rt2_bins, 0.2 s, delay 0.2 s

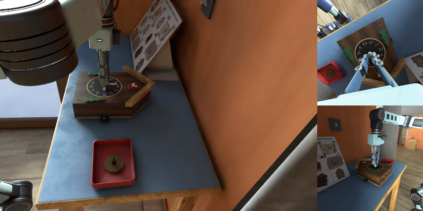R 501 240 108, 0 -1 -100, 35 94 -1, 16. Camera 426 -376 540, 32 68 -66, 94 -32 13

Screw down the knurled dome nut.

0 128 128 128 129 129 58 255
